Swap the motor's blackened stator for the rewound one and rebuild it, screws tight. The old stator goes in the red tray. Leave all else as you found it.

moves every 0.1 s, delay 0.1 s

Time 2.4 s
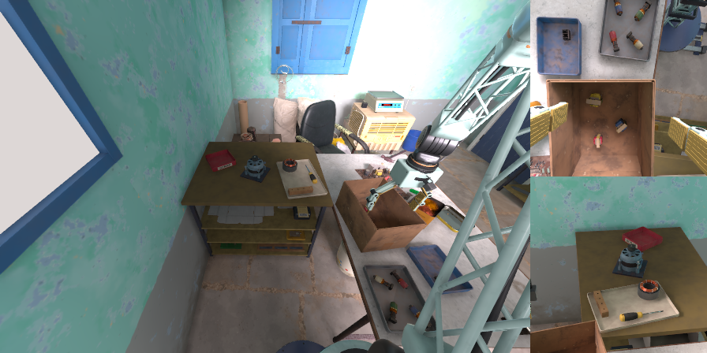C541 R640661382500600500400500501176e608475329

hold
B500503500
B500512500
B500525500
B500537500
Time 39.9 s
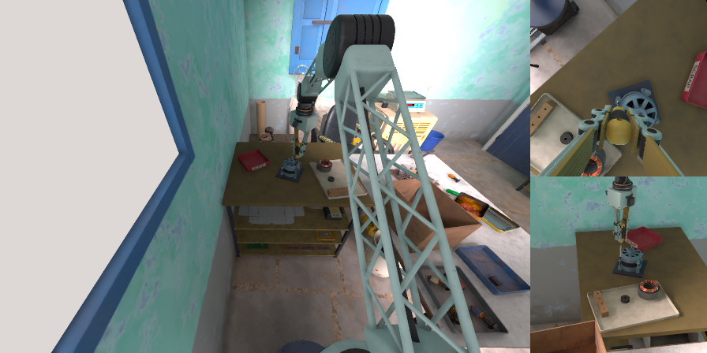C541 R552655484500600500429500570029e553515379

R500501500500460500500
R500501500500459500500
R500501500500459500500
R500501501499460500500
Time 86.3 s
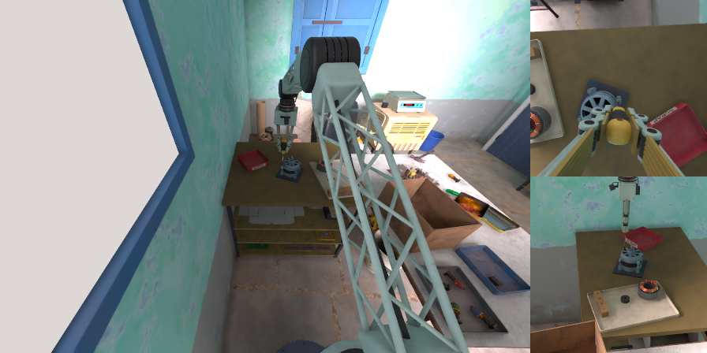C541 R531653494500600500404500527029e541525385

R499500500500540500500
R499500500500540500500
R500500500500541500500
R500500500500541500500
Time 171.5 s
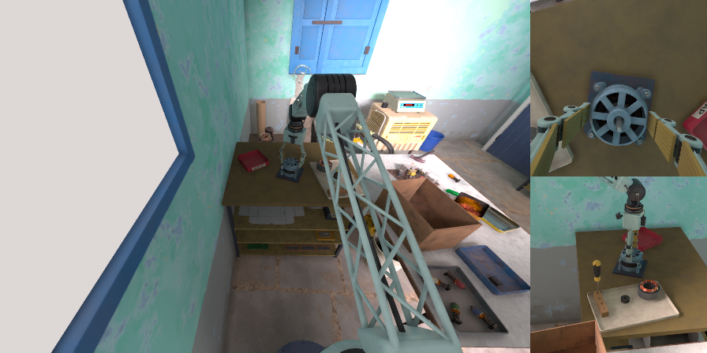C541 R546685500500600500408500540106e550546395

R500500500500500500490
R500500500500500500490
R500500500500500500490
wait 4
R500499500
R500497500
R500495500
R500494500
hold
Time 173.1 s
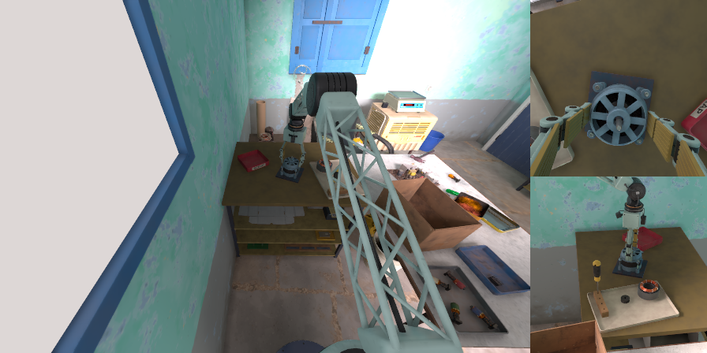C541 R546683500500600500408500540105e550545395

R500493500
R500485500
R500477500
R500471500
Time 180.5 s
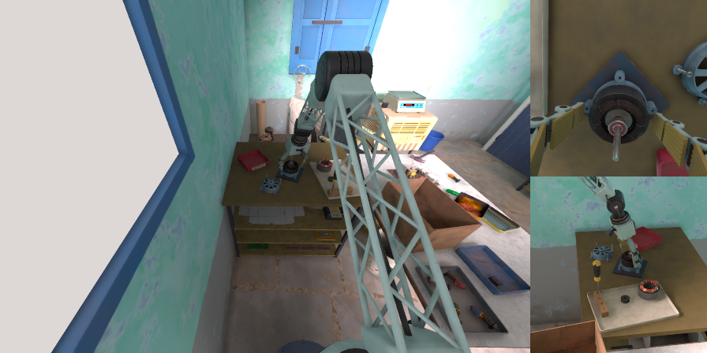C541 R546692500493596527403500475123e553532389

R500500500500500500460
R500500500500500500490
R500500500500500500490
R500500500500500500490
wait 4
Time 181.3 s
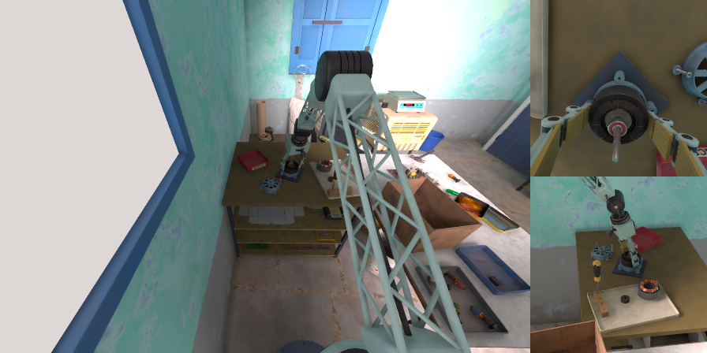C541 R546692499493596527403500475103e553532389

R500493501
R500486501
R500477501
R500468501
R500465500
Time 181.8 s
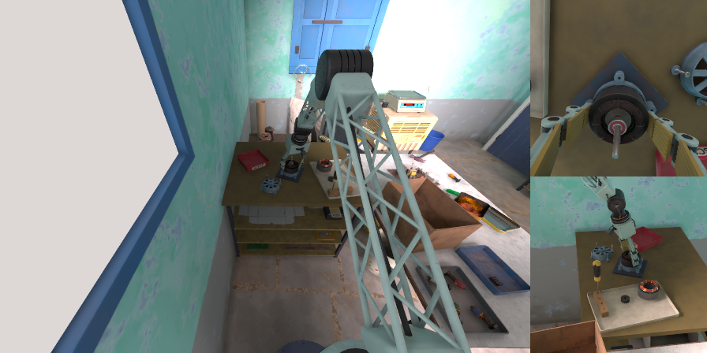C541 R546690499493596526403500475103e553530388

R501459499
R501455498
R500449499
R498445500
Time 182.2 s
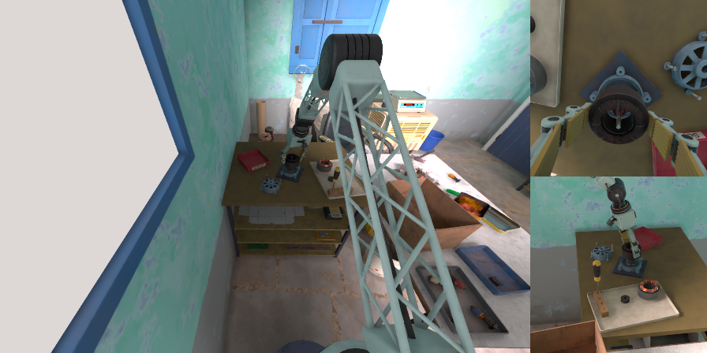C541 R546676499493596527403500475103e553522383

R494444503
R478457510
R460478518
R449496523
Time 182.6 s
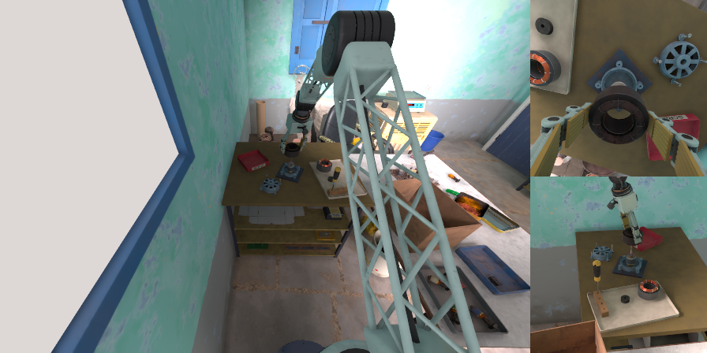C541 R542657501493596526403500475103e551514379

R447499523
R448497523
R449498523
R449498522
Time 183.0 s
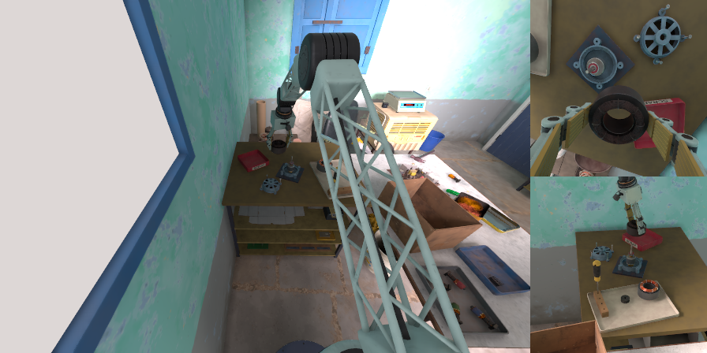C541 R521658511495597525403501476103e538524384

R449498523
R449498523
R449501522
R453509520
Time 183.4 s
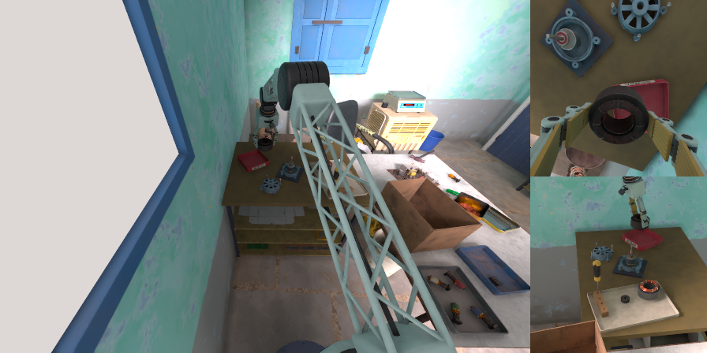C541 R499660520494597525403501475103e526540389

R459519519
R474533513
R488540506
R498532501
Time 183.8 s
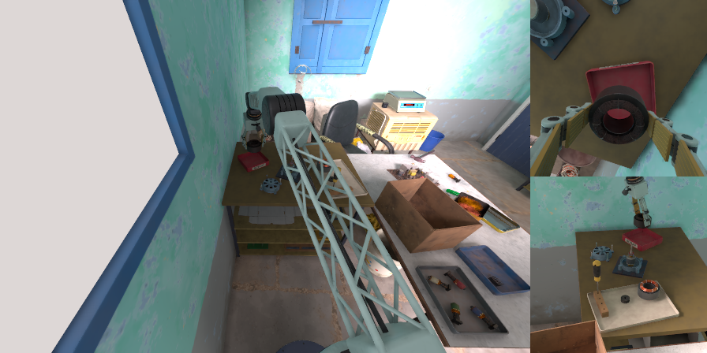C541 R483671528495597525403501476103e516562395

R502517499
R503502498
hold
hold
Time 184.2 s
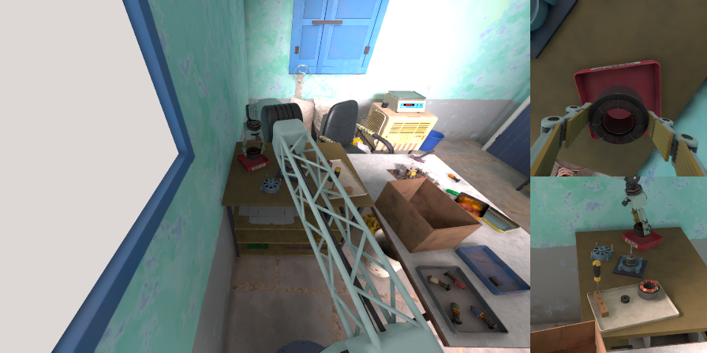C541 R482684528493596527403500475103e515568396

hold
hold
hold
R501491498
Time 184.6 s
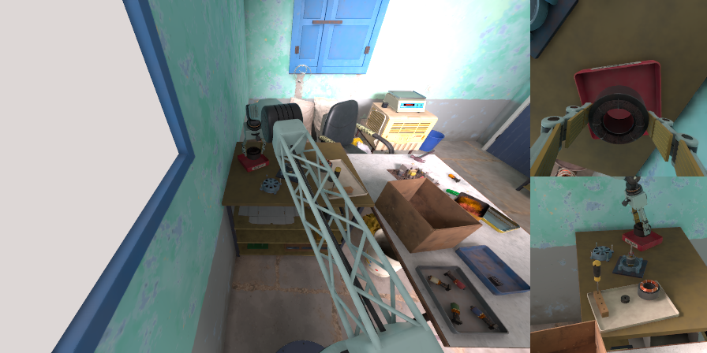C541 R482684528493596527403500475103e516568396

R501490498
hold
hold
hold
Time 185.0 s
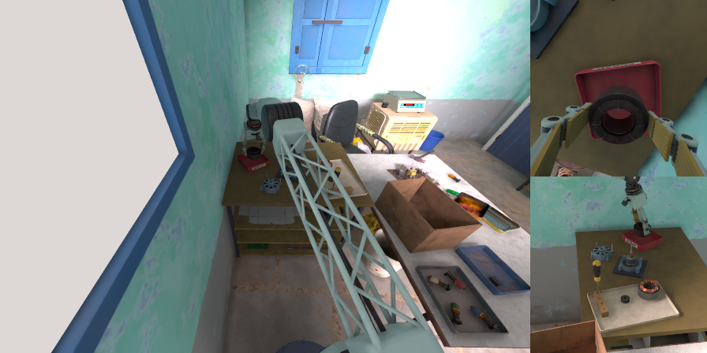C541 R482683528493596527403500475103e516567396

R500501499
R500509499
R500519499
R500521499
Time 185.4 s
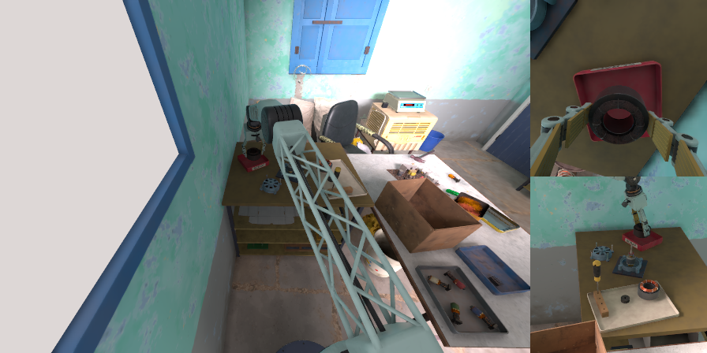C541 R482687528493596527403500475103e515570396

R500514499
R500511499500500500519
R501501499
hold
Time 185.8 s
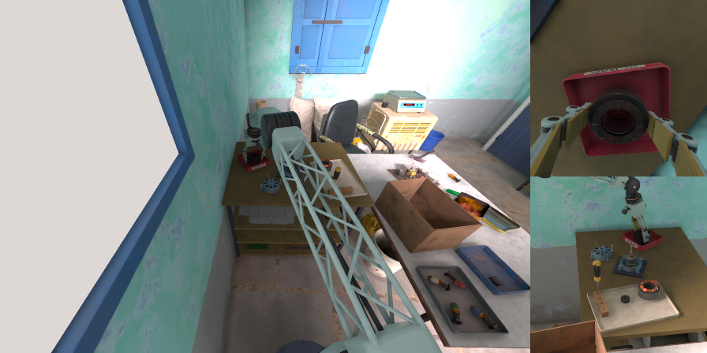C541 R482696529493596527403500475104e515576398

hold
hold
hold
hold
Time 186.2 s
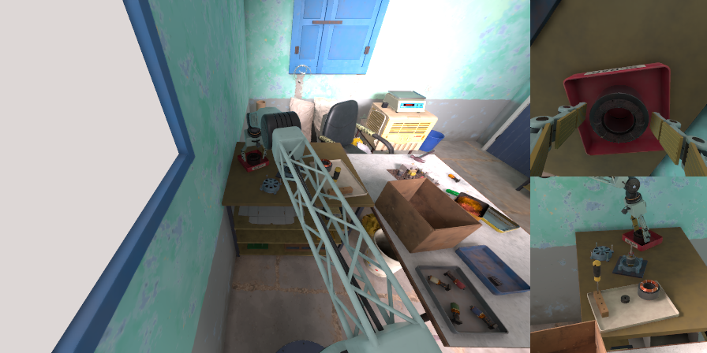C541 R482696529493596527403500475122e515576398

hold
hold
hold
R499501500
R499502500
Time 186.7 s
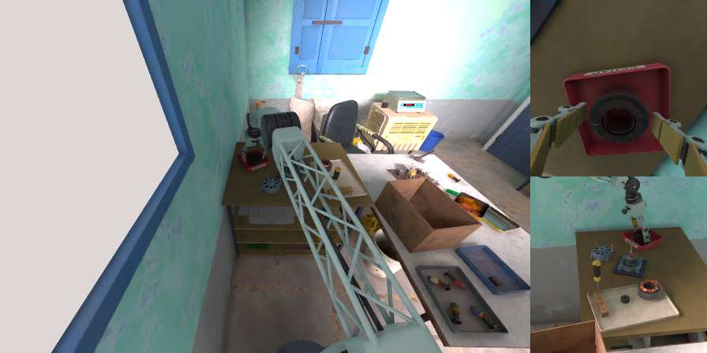C541 R482696529493596527403500475122e515576398

hold
hold
hold
R500492500
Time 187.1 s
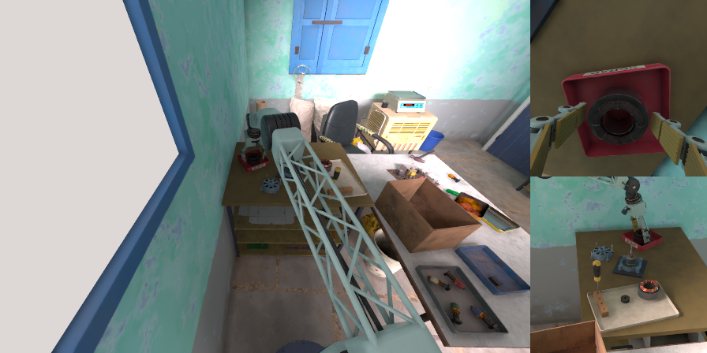C541 R482696529493596527403500475122e515576398

R500482500
R500466500
R501456500
R505449499
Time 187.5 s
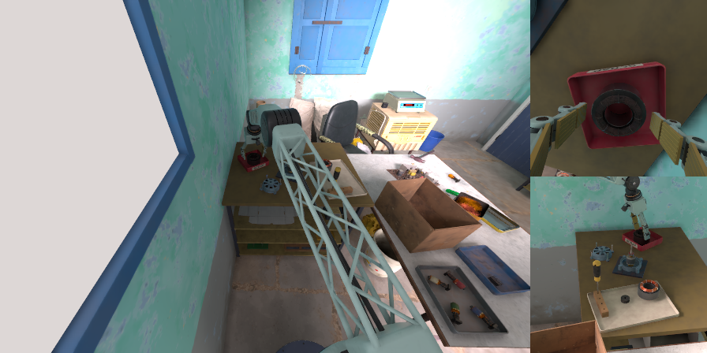C541 R482689529493596527403500475122e515571397

R512450498498501500500
R526459496497503500500
R538470494497504500500
R547482492496505500500
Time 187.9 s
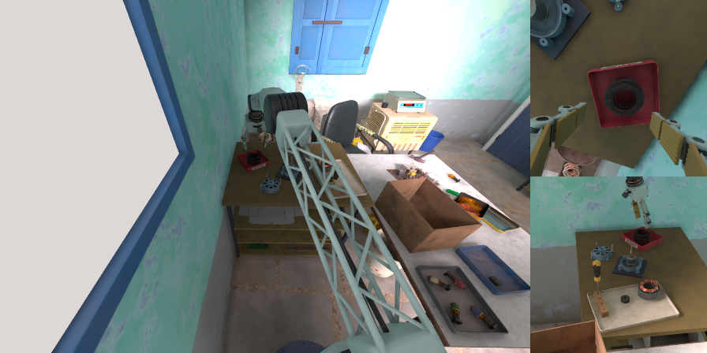C541 R487669528494596526403500477122e519557394

R550490492495505500500
R552495492495505500500
R553496491496505499500
R553495492496505499500
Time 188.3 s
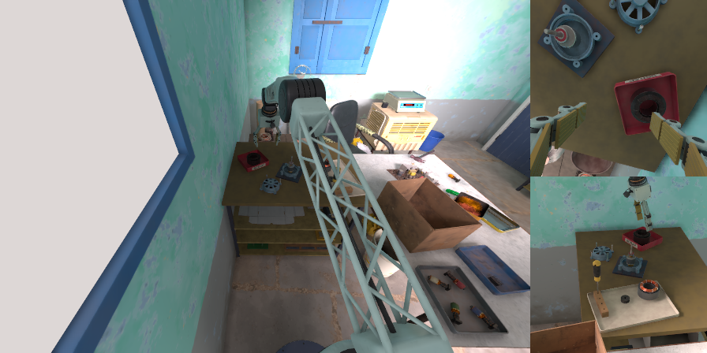C541 R508663525495597522401499484122e530548394

R552496492496506499500
R553498492495506499500
R552497491495505499508
R553497492496505499500
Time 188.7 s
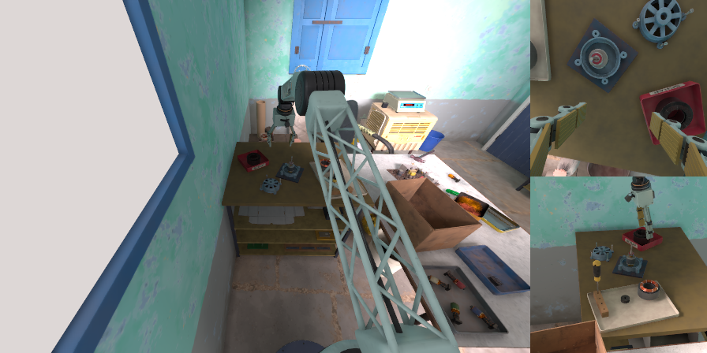C541 R531662521497598518400498492122e542544394

R553499492496505499500
R552500492496506500500
R552502492496506500500
R552501492496505499500
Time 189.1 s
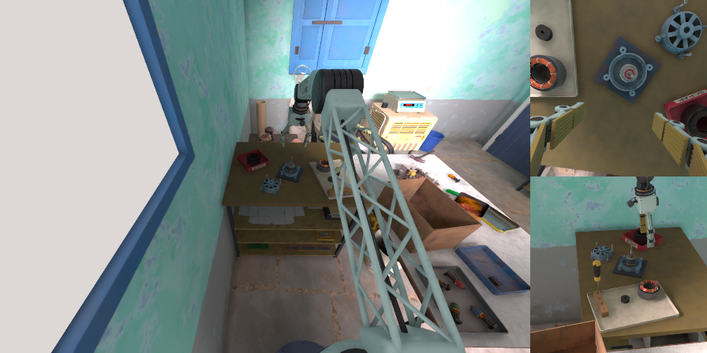C541 R553661517498599513400498500130e555543394

R552502492496505499500
R553504492496506499500
R552504492496506499500
R552504492496505499500
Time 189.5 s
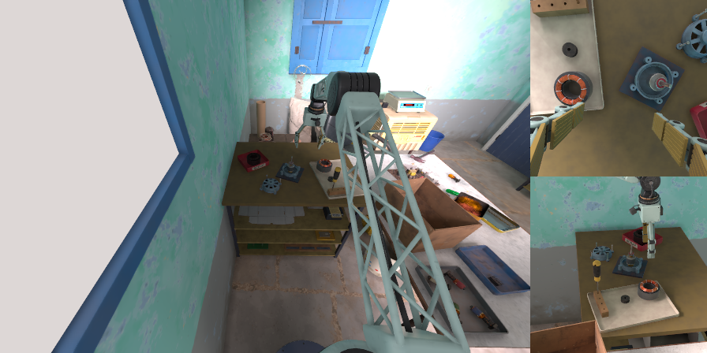C541 R576662514499600508400498508130e567546394

R552505491496505499500
R550510492496505499500
R545519493497505499500
R531534495498503499500
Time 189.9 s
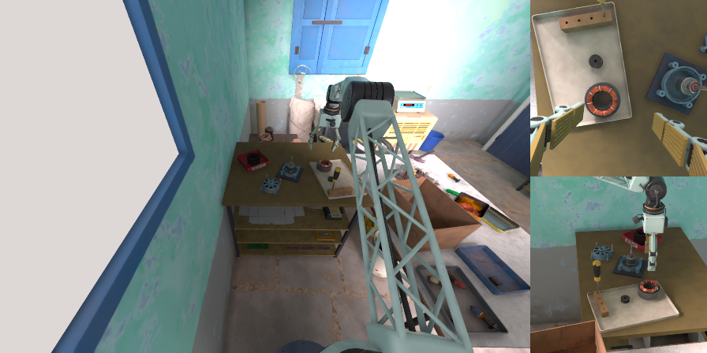C541 R598664511499600502401499516130e580553395

R515541498499501499500
R504537500
R501525500
R500509500
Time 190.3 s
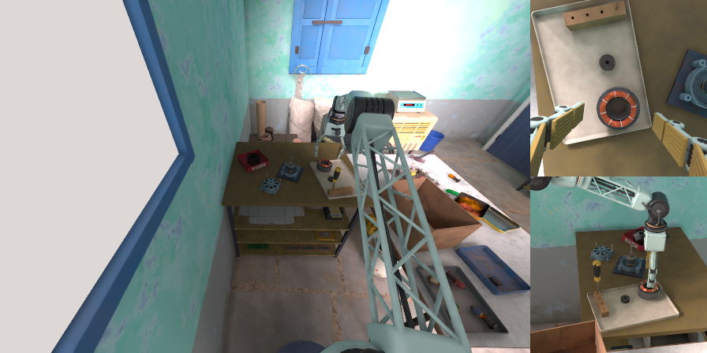C541 R606680509499600499402499519130e585564397

hold
hold
hold
hold
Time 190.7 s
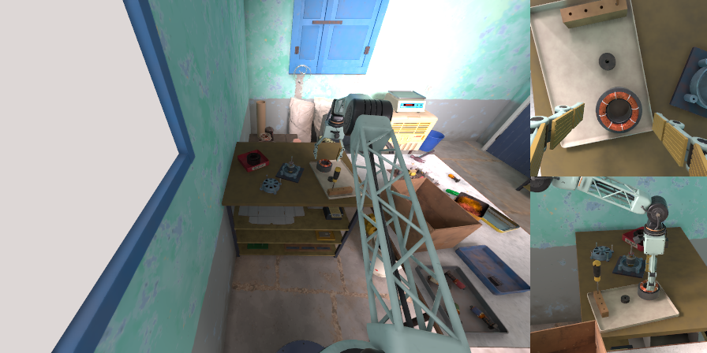C541 R607682509500600500402500519130e585565398

R500506500
R500511500
R500518500
R500521500
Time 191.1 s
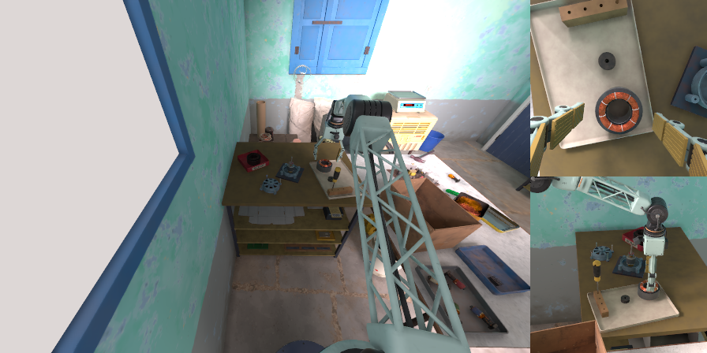C541 R607684509500600500402500519130e585566398

R500524501
R500523501
R499519500
R500514500
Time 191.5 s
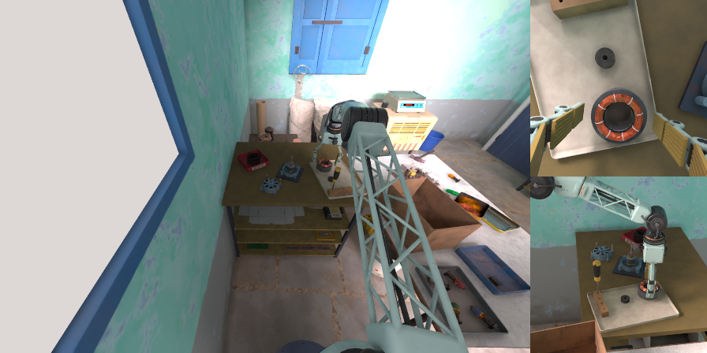C541 R606694509500600500402500519130e585572399

R500507500
hold
hold
R500499500500500500460
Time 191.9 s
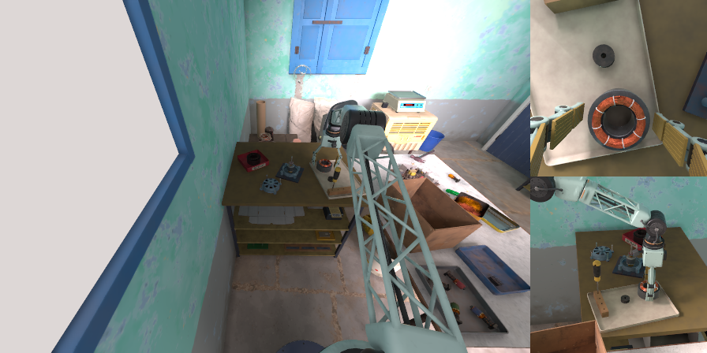C541 R606698509500600500402500519130e585574400

R500500500500500500460
R500500500500500500460
R500500500500500500460
R500500500500500500460
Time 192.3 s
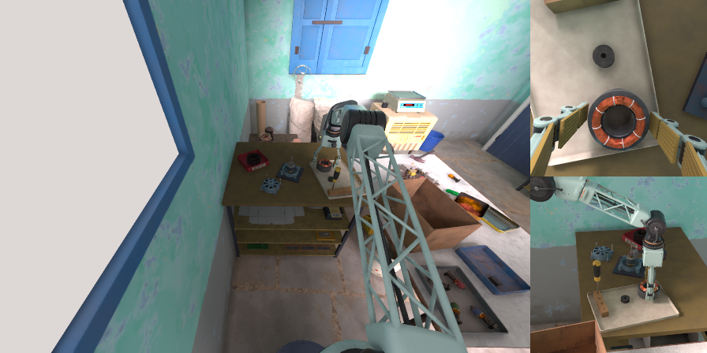C541 R606698509500600500402500519109e585574400

R500500500500500500490
R500500500500500500490
R500500500500500500490
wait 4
R500493500
R500483500
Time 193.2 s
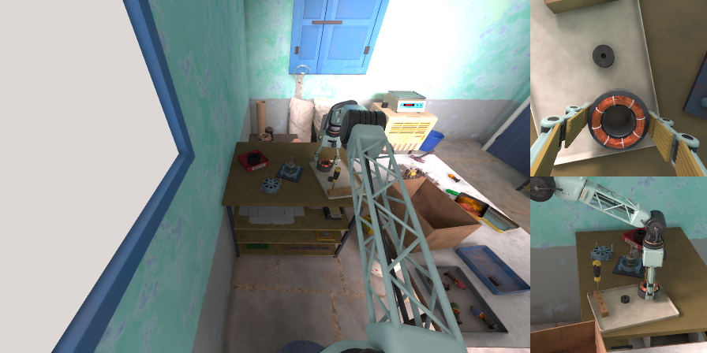C541 R606697509500600500402500519103e585574400

R500466500
R500447502
R499431501
R496433500
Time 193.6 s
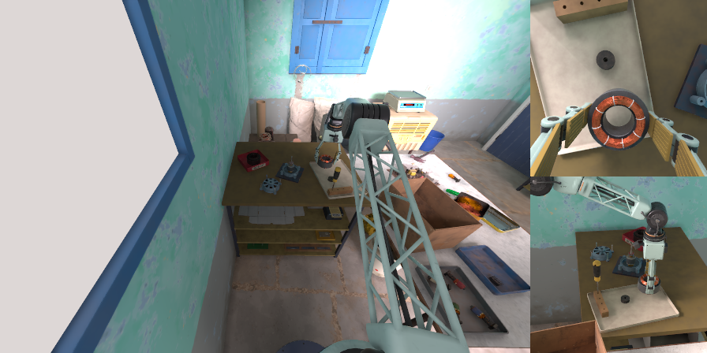C541 R606685509500600500402500519103e585568398

R487439498
R476450497
R463460494
R455468493
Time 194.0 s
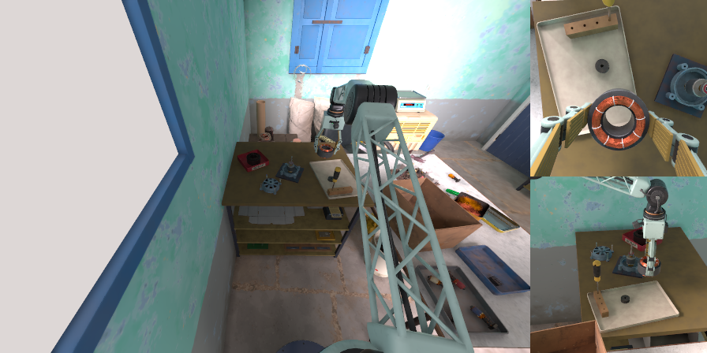C541 R599665508500600500402500519103e582553395

R451477492
R450484492
R451488491
R450489491
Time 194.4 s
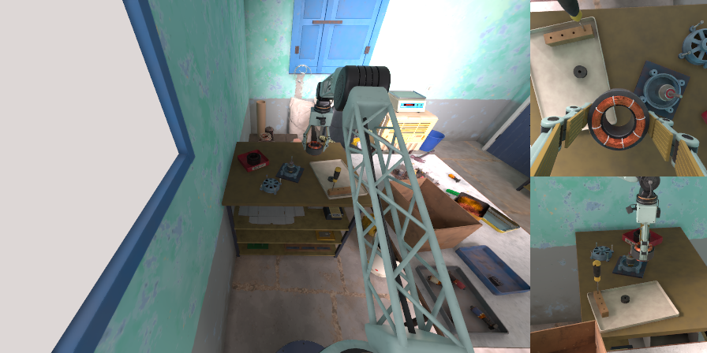C541 R578659505501600500402500519103e570541392

R450490491
R450490491
R451491492
R456492493
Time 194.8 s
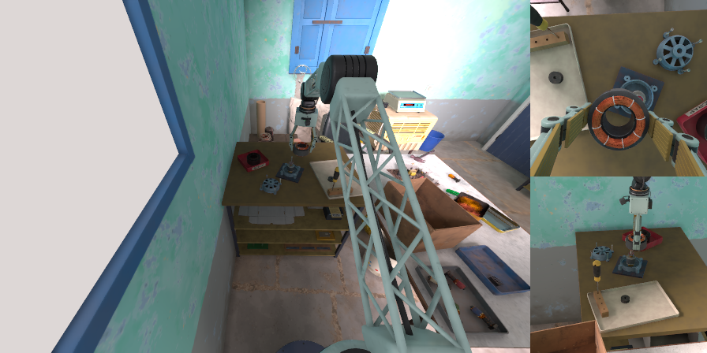C541 R557658501501600500402500519103e558534390

R470497494
R485502497
R497501499
hold
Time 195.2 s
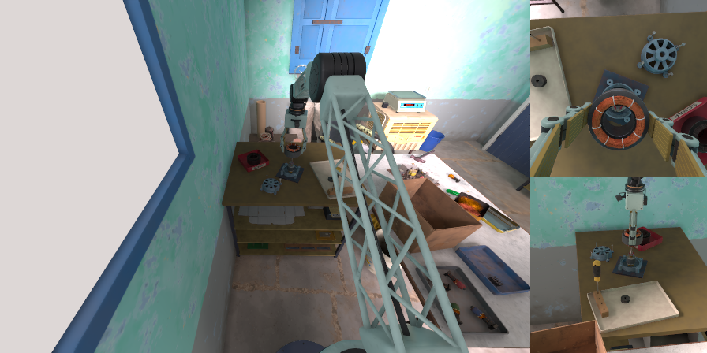C541 R546661499501600500402501519103e549533389

hold
hold
hold
hold
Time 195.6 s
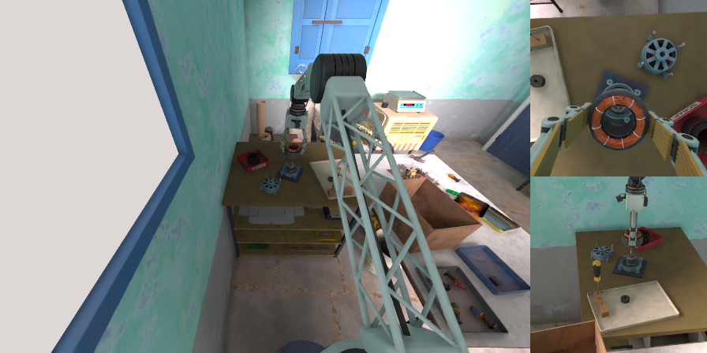C541 R546661500500600500402500519103e550533389

R500492499
R500491499
hold
hold
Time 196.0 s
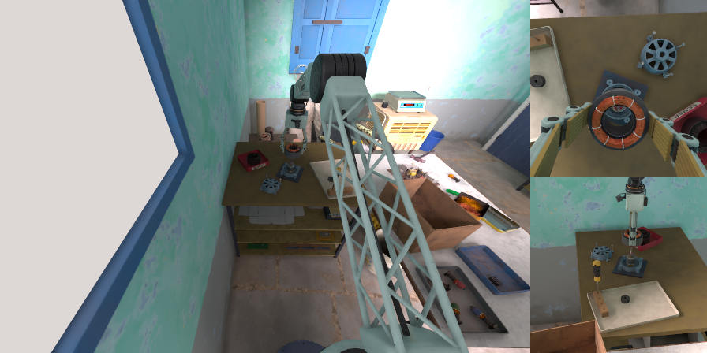C541 R546661499500600500402500519103e550533389

hold
R500500499
R500509499
R500521499
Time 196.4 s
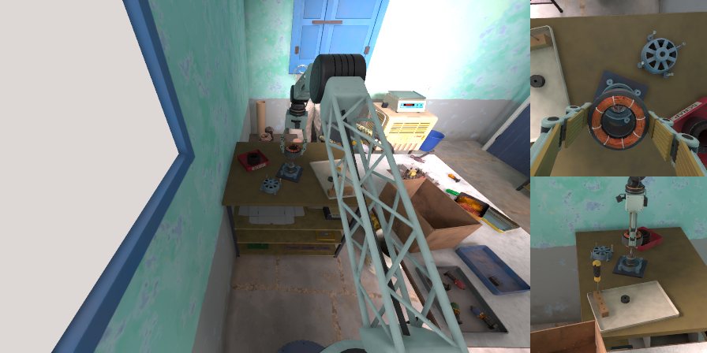C541 R546662500500600500402500519103e550534390

R500526499
R500524500
R500517499
R500508499
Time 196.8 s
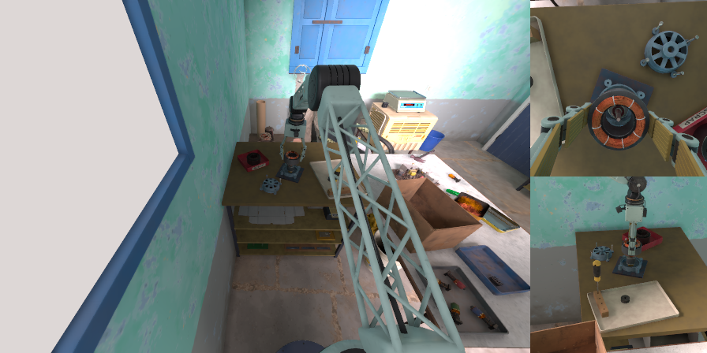C541 R546676499500600500402500519103e550540392

R500505499
R500505499
R500505500
R500506500
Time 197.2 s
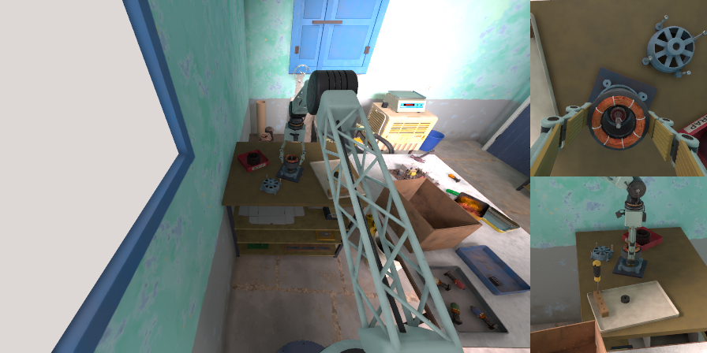C541 R546682499500600500402500519103e550544394

R500508500
R500510499
R500510499
R500506499
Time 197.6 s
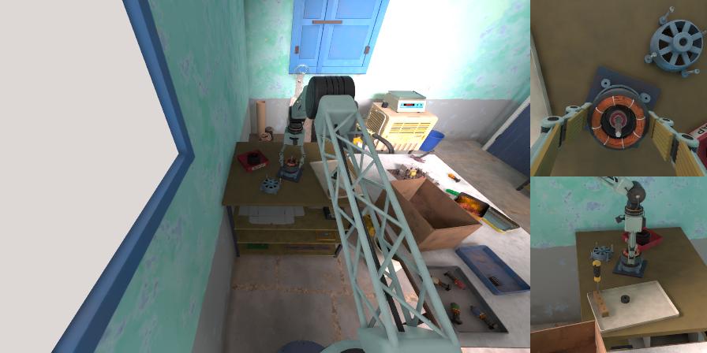C541 R546689499500600500402500519103e550548395

R500502500
R500500499
R500499499
hold
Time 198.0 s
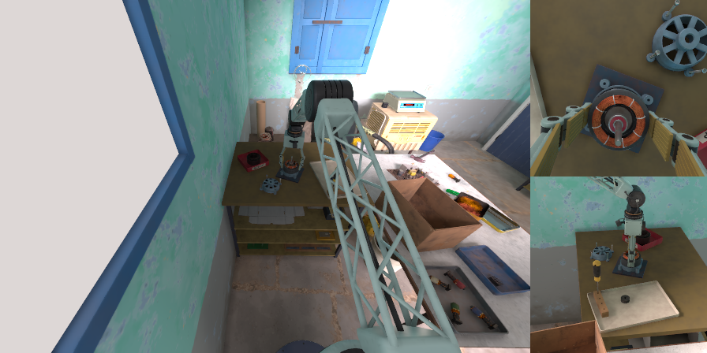C541 R546693500500600500402500519103e550551396

hold
R500494499
R500492499
R500490499
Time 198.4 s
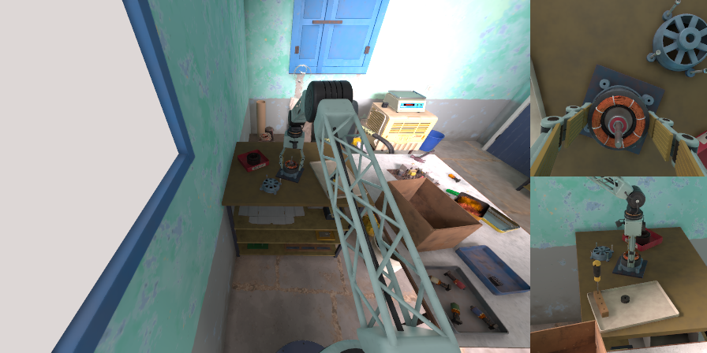C541 R546693499500600500402500519103e550551396

hold
R500493499
R500495499
R500496499
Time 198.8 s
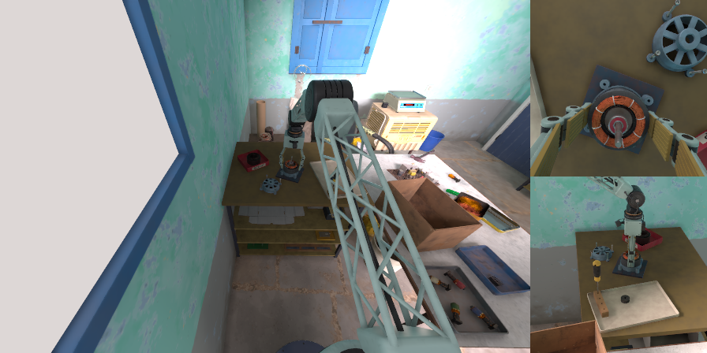C541 R546693499500600500402500519103e550550396

R500495500
R500495500
hold
hold
R500501499500500500528
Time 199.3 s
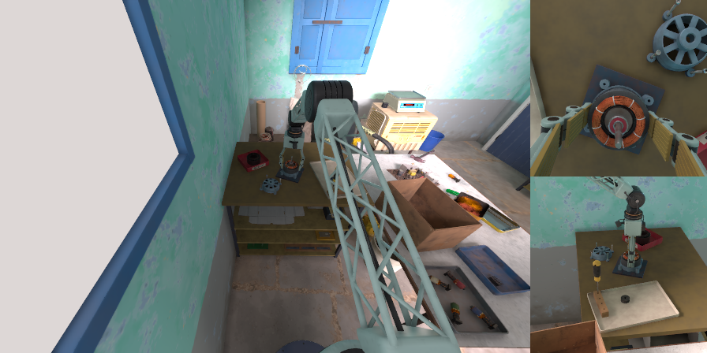C541 R546693499500600500402500519103e550551396

R500500499
hold
hold
hold
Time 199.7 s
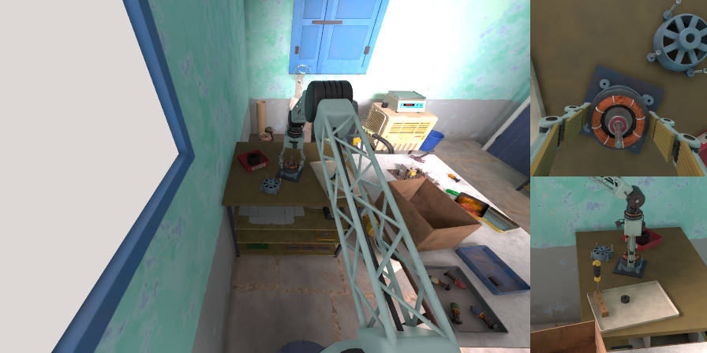C541 R546693500500600500402500519112e550551397

R500501500
hold
hold
hold
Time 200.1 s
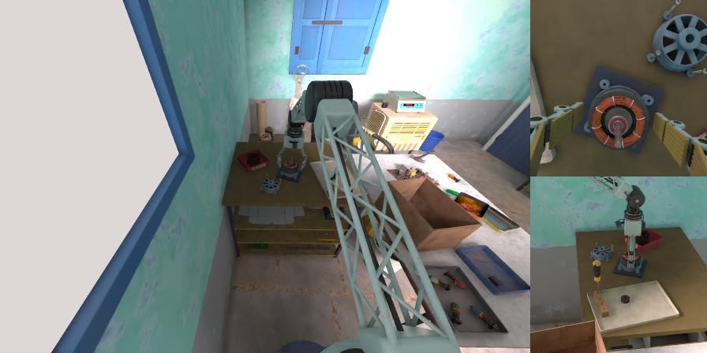C541 R546693500500600500402500519132e550551397

hold
hold
R500501500
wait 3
R500491500
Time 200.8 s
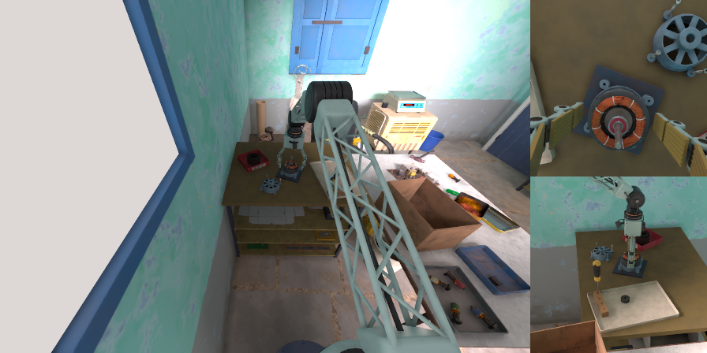C541 R546694500500600500402500519132e550551397

R500480500
R500463500
R500452500
R499446499
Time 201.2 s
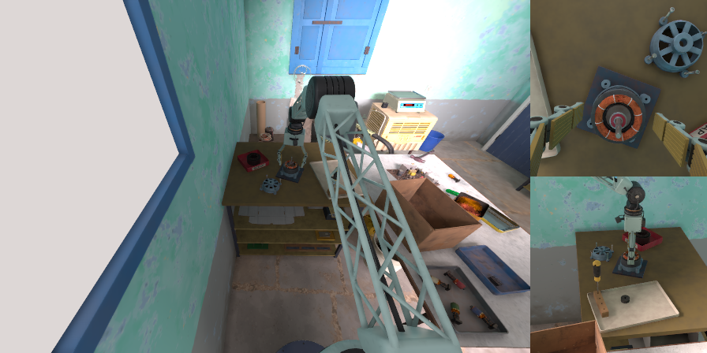C541 R546686499500600500402500519132e550546395

R495448495500501500500
R482465482499504500500
R469483469499506500500
R461497463499507500500
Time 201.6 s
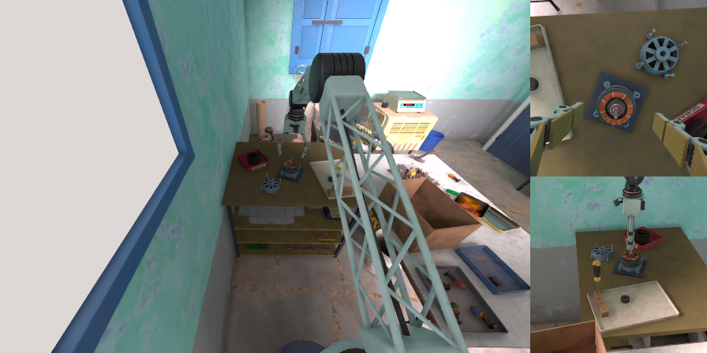C541 R543665496499600501402499521132e548531389

R460503461499507500500
R460504460498507500500
R460507461498507500500
R462513463498506500500
